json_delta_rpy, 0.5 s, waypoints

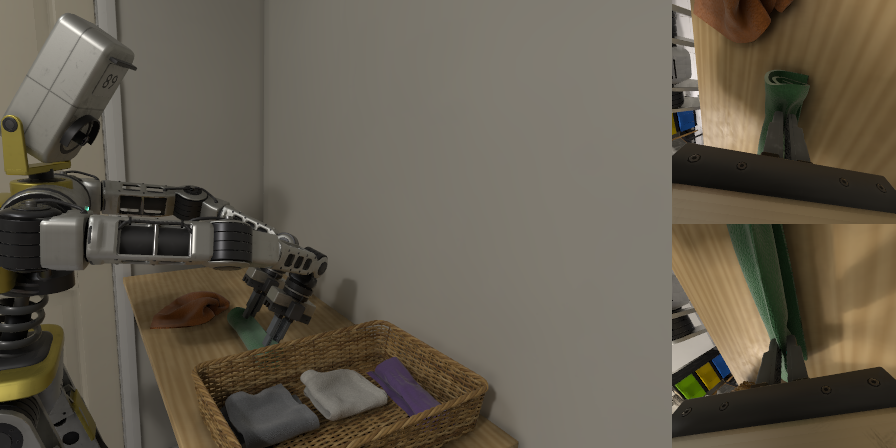R 473 -101 40, -48 -2 -88, 88 4 -48, 9. L 466 68 43, -49 -2 -87, 87 5 -49, 5. Base. Camera 181 -1028 532, 43 88 -21, 90 -43 4

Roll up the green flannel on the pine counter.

{"right": {"position": {"x": 9.2, "y": -0.4, "z": -7.0}, "rotation": {"roll": 0.1, "pitch": 1.5, "yaw": 0.2}, "grip": 0.05}, "left": {"position": {"x": 11.1, "y": 0.3, "z": -8.9}, "rotation": {"roll": 0.3, "pitch": 1.3, "yaw": 0.1}}}
